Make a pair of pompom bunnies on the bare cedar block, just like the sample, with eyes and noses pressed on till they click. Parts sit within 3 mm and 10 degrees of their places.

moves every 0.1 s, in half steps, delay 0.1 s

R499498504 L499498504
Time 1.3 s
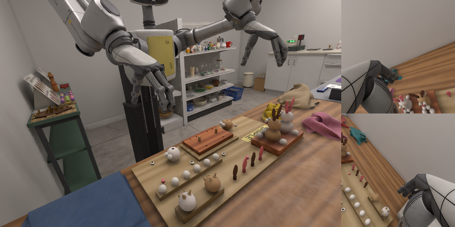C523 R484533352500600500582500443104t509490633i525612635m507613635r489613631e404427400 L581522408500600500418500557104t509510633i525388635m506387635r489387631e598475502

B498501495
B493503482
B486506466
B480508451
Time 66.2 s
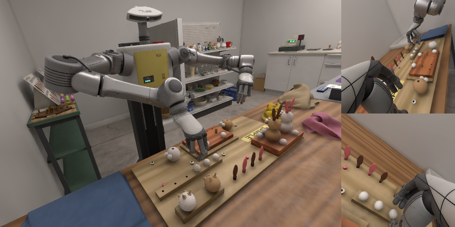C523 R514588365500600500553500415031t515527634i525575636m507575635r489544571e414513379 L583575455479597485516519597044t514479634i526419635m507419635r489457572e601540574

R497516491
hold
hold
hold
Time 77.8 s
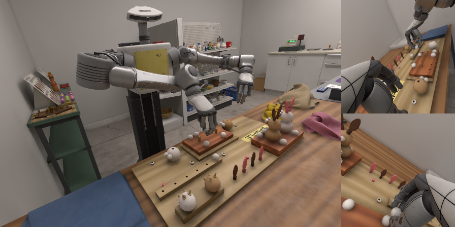C523 R529581396501600498540498408016t516534634i525565635m506566636r489547560e437513381 L583575455479597485516519597044t514479634i526419635m507419635r489457572e600540574

R518514599500514500500t500515496e585522528
R515524592500516500500t500515496
R513530574500514500500t500515496i499494498
R508534553500512500500t500515496
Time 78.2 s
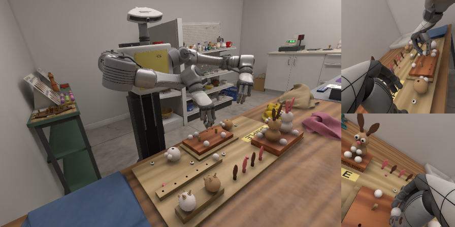C523 R533585416502600498530497404016t516534634i525564635m506566636r489547560e454517387 L583575455479597485516519597044t514479634i526419635m507419635r489457572e601541574

R502528530499508502500t500515496
R499518512t500513497i499495499m500492497
R498508503500502500500t499510497i499496499m500493497
Rt499511497
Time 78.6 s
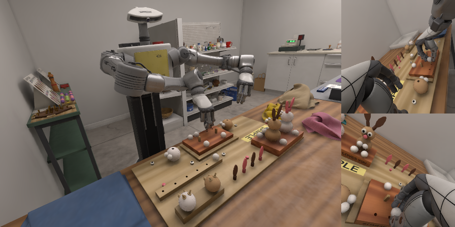C523 R534590421501600497525497403016t516533635i525564635m506566636r489547560e461523391 L583575455479597485516519597044t514479634i526419635m507419635r489457572e601541574

Rt499511497
Rt499511497
Rt499511497
Rt499511497
Rt499511497
R497500501501500498500t499511497
Rt499511497
R498502499t499511497
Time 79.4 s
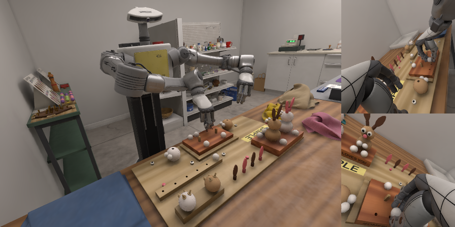C523 R534591421501600497524497403016t516533635i525564635m506566636r489547560e461524391 L583575455479597485516519597044t514479634i526419635m507419635r489457572e601541574

R498504499t499511497
R497504501t499511497
R497504501t498511497
R497504501t498511497
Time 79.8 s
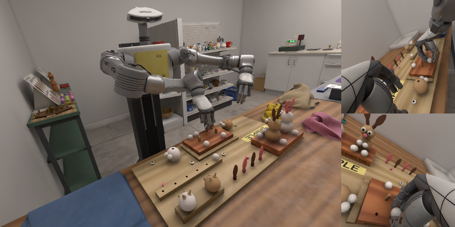C523 R534592421501600498524497403016t516533635i525564635m506566636r489547560e461525391 L583575455479597485516519597044t514479634i526419635m507419635r489457572e601541574

R499504502t498511497
Rt498511497
R497498501t498511497
Rt498511497
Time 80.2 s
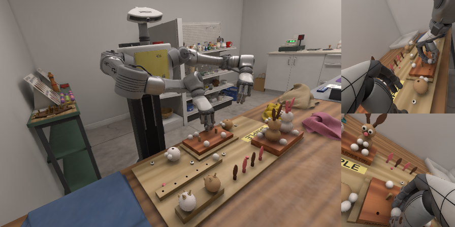C523 R534593421501600498524497403016t516533635i525564635m506566636r489547560e461525391 L583575455479597485516519597044t514479634i526419635m507419635r489457572e601541574

Rt498511497
Rt498511497
R497500501t498511497
R497504501t498511497
R499506502498500499500t498511497
R499508502t498508498i500497499m500495498
R497506501t499503499i500499499m500498499
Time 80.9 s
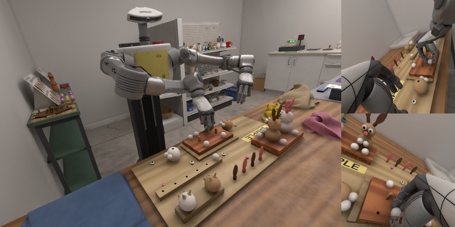C523 R535594421502600497524497403016t516533635i525564635m506566636r489547560e461526391 L583575455479597485516519597044t514479634i526419635m507419635r489457572e601541574

R497504501t500499500i500501500m500501500
hold
R497498501i500501500m500501500
R497490501t500499500i500501500m500501500
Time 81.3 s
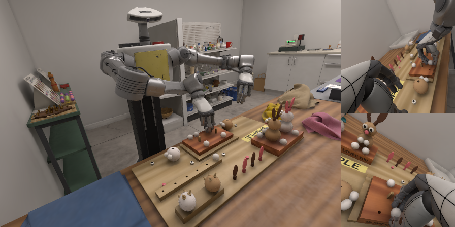C523 R535595421502600497524496403019t515531635i526566635m506568636r489547560e461527391 L583575455479597485516519597044t514479634i526419635m507419635r489457572e601541574

R497482501t500497500i500503500m500503500
R496470499500498500500t499494499i500507500m500506499r500498503e498474496
R497460493500496500500t499496499i500507500r500497507
R496460473500492500500t500498500r500497507
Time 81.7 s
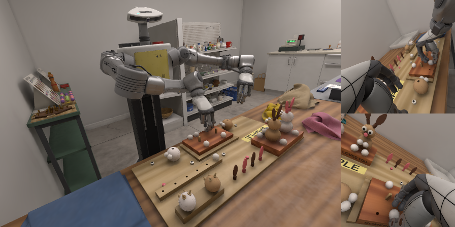C523 R534591421502600497525497403026t515528634i526569635m506571636r489546561e461524391 L583575455479596485516519597044t514479634i526419635m507419635r489457572e601540574

R496466452502486501500r500499506
R495472429502484501500t500501500r500500504
R496482413503482499500r500500503
R494490405503482499500e436476474
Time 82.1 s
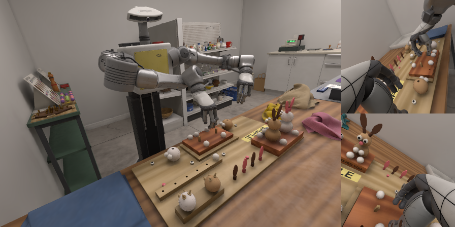C523 R534584409501600498535498406031t515527634i526574635m506574635r489544570e449516385 L583575455479596485516519597044t514479634i526419635m507419635r489457572e600540574

R495496403500484500500
R495502403500486500500
R494512405501484498500
R495524415501484498500
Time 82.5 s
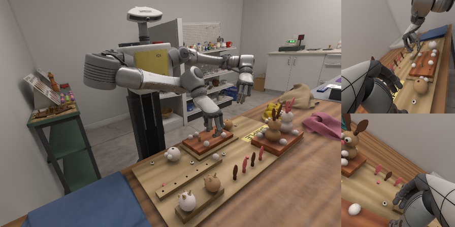C523 R534584391500600499545499411031t515527634i526574635m506574635r489544571e440514382 L583575455479597485516519597044t514479634i526419635m507419635r489457572e600540574

R495536429500484500500e474516495
R496536452500486500500e482516498
R498528474501490498500e491516499
R497516491
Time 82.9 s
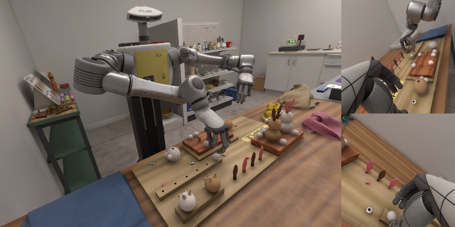C523 R534591375499600500556500417031t515527634i526574635m506574635r489544571e433517381 L583575455479597485516519597044t514479634i526419635m507419635r489457572e600540574

R497506498
hold
hold
R497502501
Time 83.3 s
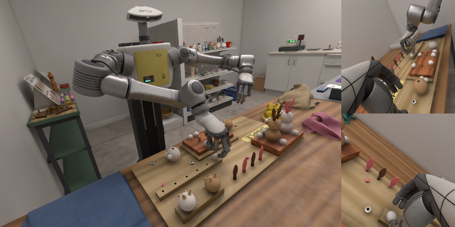C523 R533592374500600500557500418031t515527634i526574635m506574635r489544571e433517381 L583575455479597485516519597044t514479634i526419635m507419635r489457572e600540574

R497504501
R497510501
R497514501
R497518501
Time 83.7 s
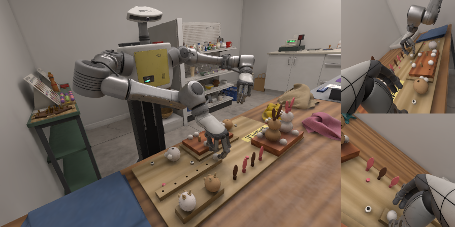C523 R533594374500600500556500417031t515527634i526574635m506574635r489544571e433519381 L583575455479597485516519597044t514479634i526419635m507419635r489457572e600540574

R497516501498500499500t500501500i500499500m500499500
R497512501t501504500i500495500m500495500
R497506501
R497502501t501504500i500495500m500495500
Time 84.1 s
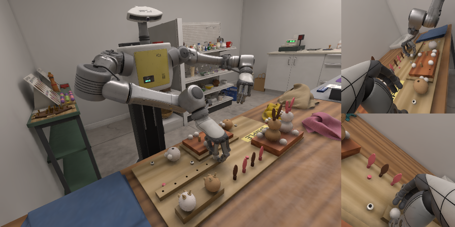C523 R533597374500600500556500417025t515529634i526571635m506571635r489544571e433521381 L583575455479597485516519597044t514479634i526419635m507419635r489457572e600540574

Rt501503500i500495500m500495500
Rt500503500i500495500m500495500
Rt500499500i500495500m501500500
Rt500502499i500499499m500499499
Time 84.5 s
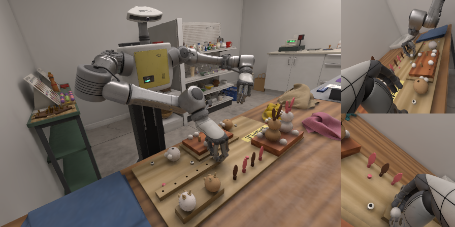C523 R533598374500600500556500417019t515531634i526565636m507566636r489544571e433522381 L583575455479597485516519597044t514479634i526419635m507419635r489457572e600540574

Rt501509498i499498499m500497499r500500498
R497494501t501512497i499497498m500495498r500500497
R497486501t501510498i499496499m500495498r500500497
R497478501t501509498i499495499r500500497
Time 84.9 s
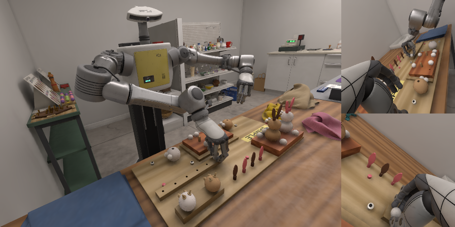C523 R533597374500600500556500417017t516533634i526565635m507567635r489544569e433521381 L583575455479597485516519597044t514479634i526419635m507419635r489457572e600540574

R497470501t500509498r500500497
R498464503500498500500t500509498r500500497
R498460511500496500500t500509497r500501497e504470498
R501456527500492500500t500510497r500501497
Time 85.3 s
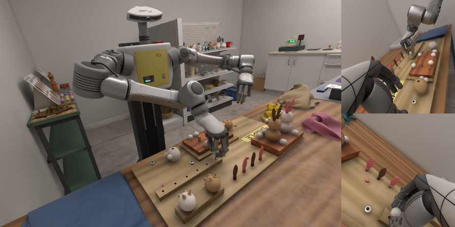C523 R533592375500600500557499418017t516533634i525565635m507567635r489544565e432518381 L583575455479597485516519597044t514479634i526419635m507419635r489457572e600540574

R504454548500488500500t500509497r500501497
R508462570500486500500t500509498
R511474587500484500500t500509498r500501498
R514484594498484499500t500511497i499495498m499494498e531494504
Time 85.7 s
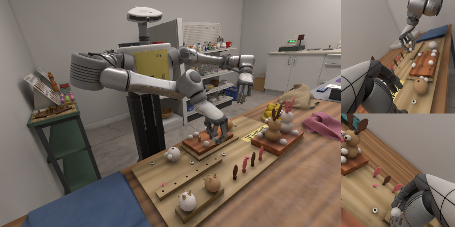C523 R535583386501600499564499423017t516533634i525565636m507567635r489545561e434512381 L583575455479597485516519597044t514479634i526419635m507419635r489457572e601540574

R513490595498486499500t501512497i499494498m499493498r500501499e537498506
R514498598501486498500t501514496m500493497e542504509
R514506598501486498500t501513496
R511514594500484500500t500513496
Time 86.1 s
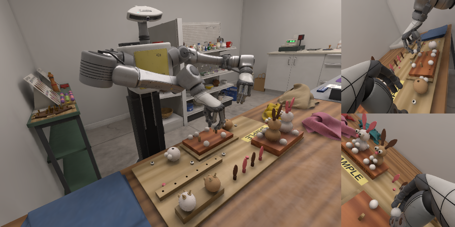C523 R538581405502600498571497430016t516533634i525564635m506566635r489546560e441512382 L583575455479597485516519597044t514479634i526419635m507419635r489457572e600540574

R510524589500484500500t500513496
R508532570500486500500t500513496
R504534551500486500500t500513496
R501526527t500513496e513522506
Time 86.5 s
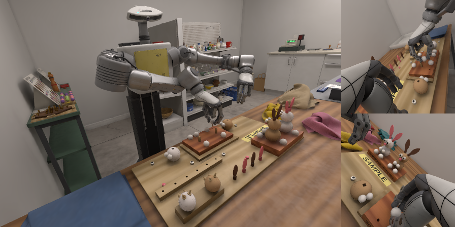C523 R541587424502600498579497439016t516533634i526564635m507566635r489546560e451519386 L583575455479597485516519597044t514479634i526419635m507419635r489457572e600540574

R499516512501496498500t500513496e503512502
R498508503t500513496e500504500
Rt500513496
Rt500513496
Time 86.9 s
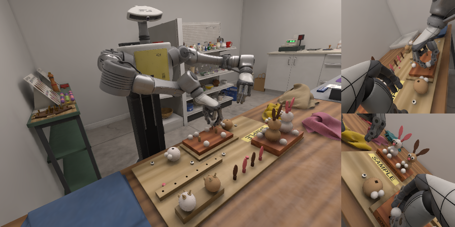C523 R542590427503600498581497442016t516534634i526564635m507566635r489546560e452521386 L583575455479597485516519597044t514479634i526419635m507419635r489457572e600540574

Rt500513496
Rt500513496
Rt500513497
Rt500513497
Rt500513496
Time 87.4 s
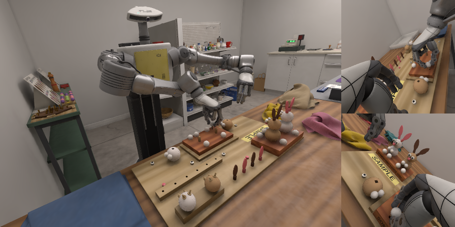C523 R541590427503600498581497442016t516533634i526564635m507566635r489546560e452520386 L583575455479597485516519597044t514479634i526419635m507419635r489457572e600540574

Rt500513496
Rt500513496
Rt500513496
Rt500513496
Rt499513496
Rt499513496
Rt499513496
R497500501499500502500t499513496
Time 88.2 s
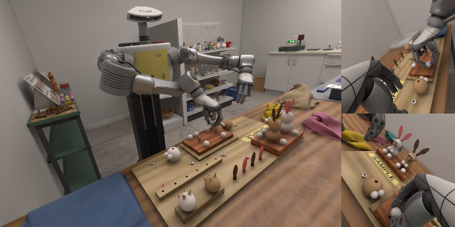C523 R541590426503600498581497442016t516534634i526564635m507566635r489546560e452520386 L583575455479597485516519597044t514479634i526419635m507419635r489457572e600540574

R498502499501500503500t499513496
R498502499t499513496
R497502501t499513496
R497506501t499513496
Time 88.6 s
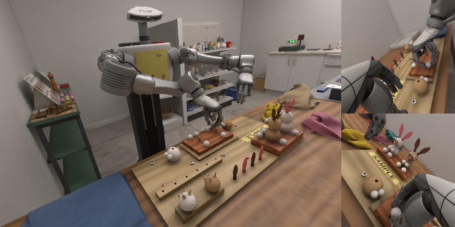C523 R542591426501600499581498442016t516534634i526564635m507566635r489546560e452521386 L583575455479597485516519597044t514479634i526419635m507419635r489457572e600540574

R499506502t499513496
R497504501t499513496
R497500501500500500500t499513496
Rt499513496
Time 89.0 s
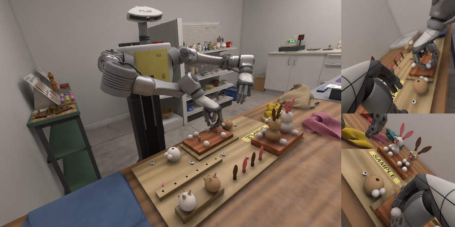C523 R542593426501600499581498442016t516533634i526564635m507566635r489546560e452522387 L583575455479597485516519597044t514479634i526419635m507419635r489457572e600540574

R497498501t499513496
Rt499513496
Rt499513496
R497500501t499513496
R497502501t499513496
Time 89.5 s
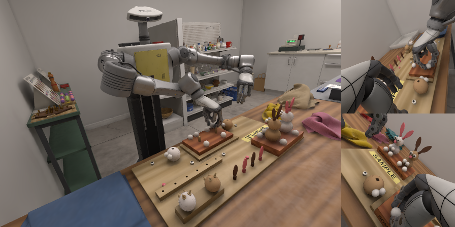C523 R542592426501600499581498442016t516534634i526564635m507566635r489546560e452522387 L583575455479597485516519597044t514479634i526419635m507419635r489457572e600540574

R497506501499500502500t499513496
R497508501497500501500t499513496
R497506501t499506498i500497499m500496498
R497504501t500501500i499500500m500499500
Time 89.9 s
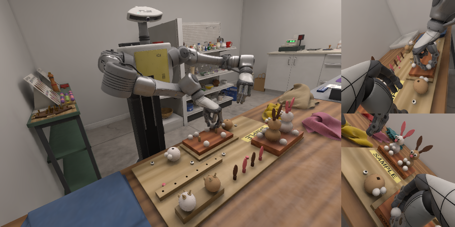C523 R542594426501600498581498442016t516533634i526564635m507566635r489546560e453523387 L583575455479597485516519597044t514479634i526419635m507419635r489457572e600540574

R497502501t500499500i500501500m500501500
Ri500501500
R497496501i500501500m500501500
R497488501t500499500i500501500m500501500
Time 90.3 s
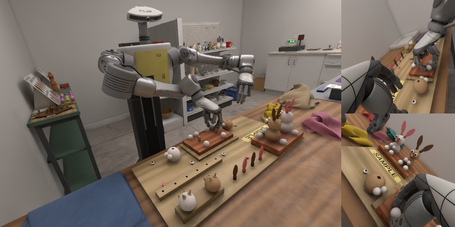C523 R542595426501600498581498442020t515531634i526566635m507568635r489546560e453523387 L583575455479597485516519597044t514479634i526419635m507419635r489457572e600540574

R496474499t500498500i500503500m500503500
R492462497501498503500t499494500i500508500m500507500r500499504
R482458488502494504500t499491500i500511500m500510500r500499506e481454489
R467462471503490507500t498489500i500512500m500511500r500499506
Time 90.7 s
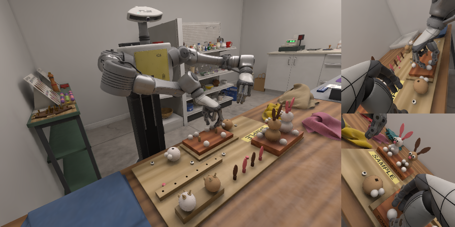C523 R541589426500600498582499443029t515527634i526572635m507573635r489545563e451517386 L583575455479596485516519597044t514479634i526419635m507419635r489457572e600540574

R450468452503486507500t498489500i500511500m500510500r500499506
R437478439504486508500t498489500i500511500m500510500r500499505
R427488432504486508500t498489500i500511500m500510500r500499503
R424494430504486508500t499494500e402466485
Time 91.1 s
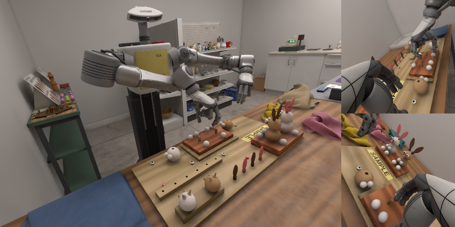C523 R530583415495600500587505451058t512513634i526587636m507587636r489544570e433509381 L583575455479596485516519597044t514479634i526419635m507419635r489457572e600540574

R424496430504488508500r500500501e411462493
R427498429504490508500
R427500429504488508500
R425504428504488508500
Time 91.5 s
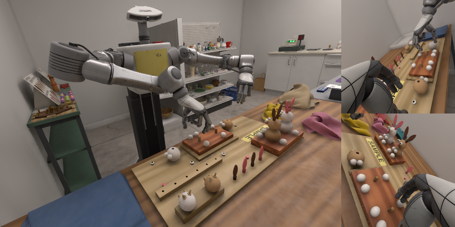C523 R514583400489599502591511460067t512509634i526593635m507592635r489544571e413502380 L583575455479596485516519597044t514479634i526419635m507419635r489457572e600540575

R429508430504488508500
R432518435504486508500
R445522449504486508500
R463520466504490508500e492486504
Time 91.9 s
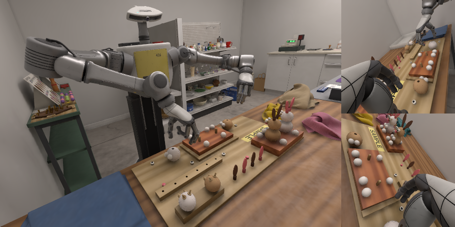C523 R499586385483599504594517470068t512509634i526593635m507592635r489544571e400499382 L583575455479596485516519597044t514479634i526419635m507419635r489457572e600540574

R481512482502494504500
R492504494501498503500
hold
hold
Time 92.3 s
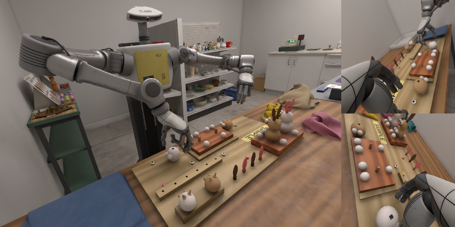C523 R495589382480598505594521474068t512509634i526593635m507592635r489544571e400497382 L583575455479597485516519597044t514479634i526419635m507419635r489457572e600540574

hold
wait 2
R499498502
R501500503
hold
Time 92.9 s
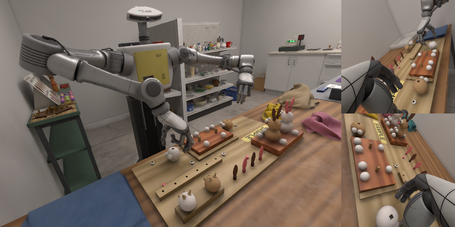C523 R496589382480598505594521474068t512509634i526593635m507592635r489544571e400497382 L583575455479597485516519597044t514479634i526419635m507419635r489457572e600540574

hold
R497498501
hold
R496504502
R494514501
R492526502
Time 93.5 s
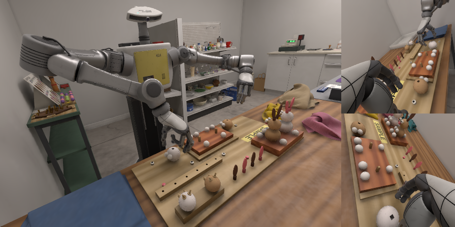C523 R495590382480598505594521474068t512509634i526593635m507592635r489544571e400498382 L583575455479597485516519597044t514479634i526419635m507419635r489457572e600540574

R491534503
R491532503
R492526502t500502500i500498500m500498500
R493518503t501505500i500495500m500495500
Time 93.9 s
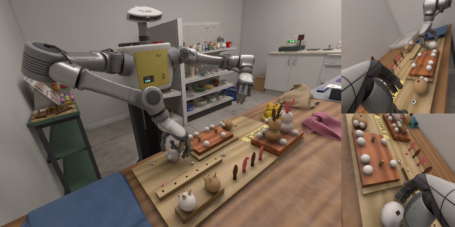C523 R494596383480598505594521473067t512509634i526593635m507592635r489544571e400503381 L583575455479597485516519597044t514479634i526419635m507419635r489457572e600540574

R496510502m500495500
Rt501504500i500495500m500495500
Rt501504500i500495500m500495500
Rt501504500i500495500m500495500
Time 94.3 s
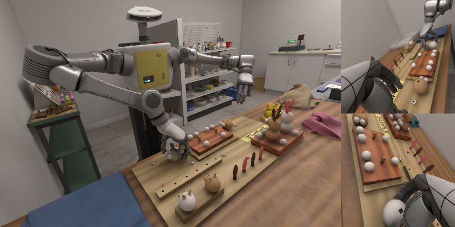C523 R494598383480598505594521473054t513515634i526585636m507585636r489544571e400505381 L583575455479597485516519597044t514479634i526419635m507419635r489457572e600540574

Rt501504500i500495500m500495500
Rt500499500i500495500m500495500
Rt500503500i500499500m500498500
R496494502t501509499i499498500m500498499r500500497
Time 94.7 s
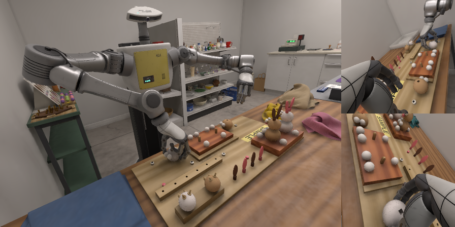C523 R494598383480598505594521473051t513514634i526582636m507581636r489544571e400505381 L583575455479597485516519597044t514479634i526419635m507419635r489457572e600540574

R498486503t501513498i499498499m500498498
R499474502501502498500t501511498i499496499m500496498r500500497
R501466503499508497500t501510499i500493499m499493499r500500497
R504456505497518498500t500510499r500500497
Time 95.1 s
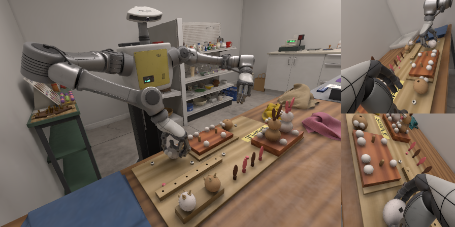C523 R494595383481598506594520472049t513518634i525583635m507583635r489544568e399503381 L583575455479597485516519597044t514479634i526419635m507419635r489457572e600540574

R509452508497526498500t500510499m500493499r500500497
R514454512497532498500t500511499r500501497e510484499
R519458515498536496500t500511499r500501497e523488498
R527464518498536496500t500511499m500495499r500501497
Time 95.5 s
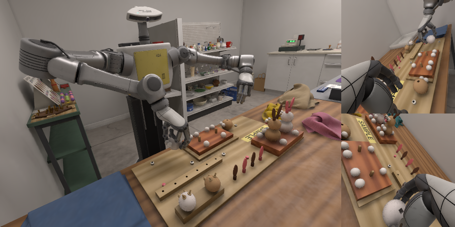C523 R497584385485599508585517450049t513516634i526582635m507581636r489545563e399499382 L583575455479597485516519597044t514479634i526419635m507419635r489457572e600540574

R532470524497536498500t500512499r500501497
R535478526497536498500t501512499
R539482528499536497500t500511499r500501499
R542488531499536497500t500511499
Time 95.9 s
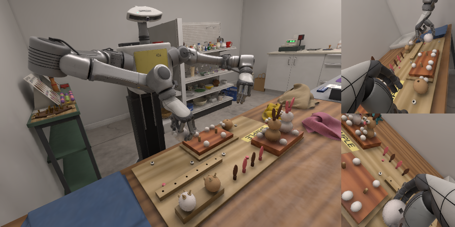C523 R505579390489599510569515429049t513517634i526582635m507581636r489546560e409500380 L583575455479597485516519597044t514479634i526419635m507419635r489457572e600540574

R545490533498536499500t500511498e579504497
R547494534498536499500t501511498e585500502
R547496534498536499500t500511499
R547498534501536498500t500511499
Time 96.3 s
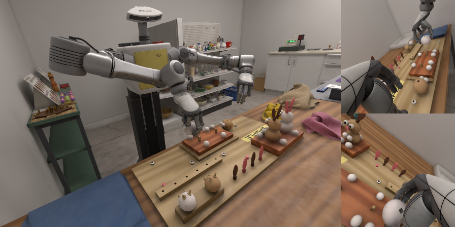C523 R516578397494599512547513413049t513517634i526582635m507581636r489546560e426501380 L583575455479597485516519597044t514479634i526419635m507419635r489457572e600540574

R547496534501536498500t500511499
R547498534501536498500t501511499
R546500536501536498500t501511499
R545502533501536498500t501511499e580504525
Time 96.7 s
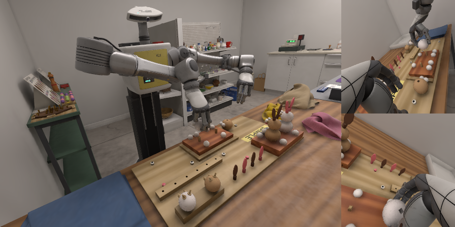C523 R526578404498599514521514403049t513517634i526582635m507581636r489546560e443503384 L583575455479597485516519597044t514479634i526419635m507419635r489457572e600540574

R544504532503536499500t501511499e574504526
R540504529503536499500t501511499
R535504526503536499500t501511499
R530506523503536499500t501511499
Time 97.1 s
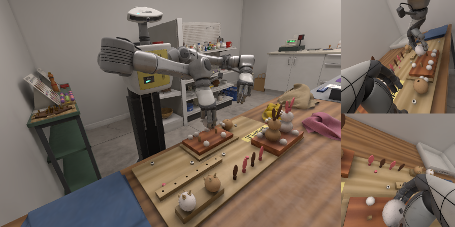C523 R535579410502599516498516401049t513517634i526582635m507581636r489546560e455504388 L583575455479597485516519597044t514479634i526419635m507419635r489457572e601540574

R527506521503536499500t501511498
R522506517504534501500t501511498
R517506514504534501500t501511499i499494499
R511508509504530501500t500511499
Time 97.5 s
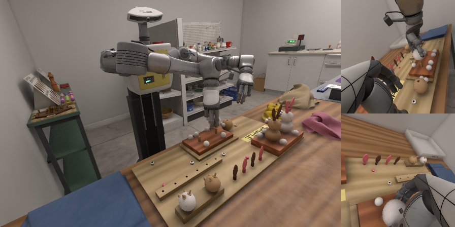C523 R542581414507598518469519407049t513517634i526582635m507581636r489546560e467508394 L583575455479597485516519597044t514479634i526419635m507419635r489457572e601540574

R506510506503522499500t500511499
R501508503501514498500t501511499
R498506503500506500500t501511499
R497504501t501511499
